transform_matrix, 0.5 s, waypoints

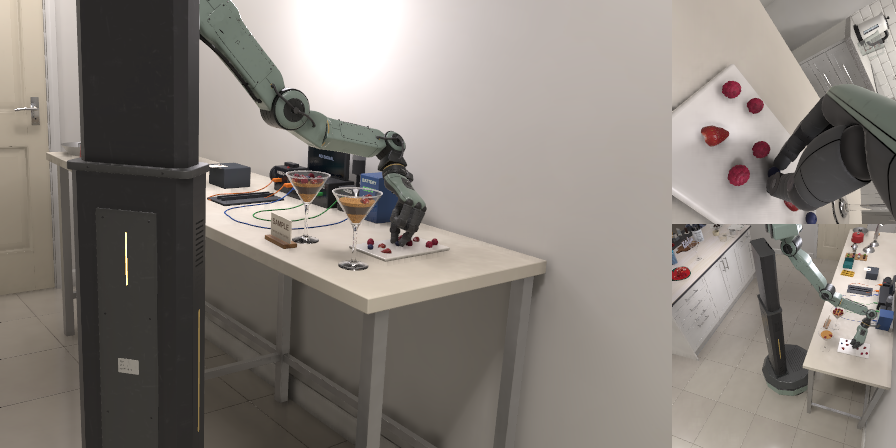R 356 -491 30, -27 21 -94, -66 -75 2, 0, tips 19 43 149, 21 69 151, 8 53 89, -13 48 79. Base. Camera -1435 -651 478, 96 18 -23, 19 -98 5
matrix: 0.703 -0.657 -0.271 0.356 -0.622 -0.753 0.213 -0.491 -0.344 0.019 -0.939 0.030; gripper: 0.000; thumb: 0.019 0.043 0.149; index: 0.021 0.069 0.151; middle: 0.008 0.053 0.089; ring: -0.013 0.048 0.079
base: 0.000 0.000 0.000

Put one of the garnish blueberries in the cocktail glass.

matrix: 0.703 -0.657 -0.271 0.331 -0.622 -0.753 0.213 -0.520 -0.344 0.019 -0.939 0.030; thumb: 0.019 0.043 0.148; index: 0.021 0.069 0.150; middle: 0.008 0.053 0.087; ring: -0.013 0.048 0.078
